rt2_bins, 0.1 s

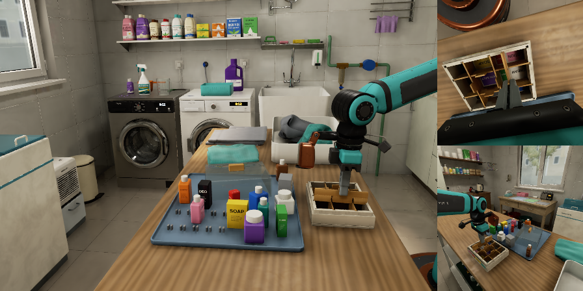R 475 244 900, 4 1 -100, -13 99 0, 2. Base. Camera 541 1150 1293, 28 -91 -29, -96 -29 -3

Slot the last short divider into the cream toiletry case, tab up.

0 128 128 126 128 131 128 255 128 128 128
